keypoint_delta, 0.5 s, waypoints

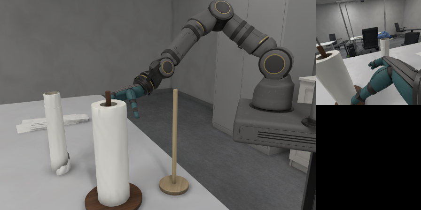R -106 218 666, -6 60 -80, -100 2 9, 81, tips 13 -10 103, 18 89 104, 3 90 105. Camera 406, 0 27 96, 100 0 0

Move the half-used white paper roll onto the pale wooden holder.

R502521489504493498504488489i500500500
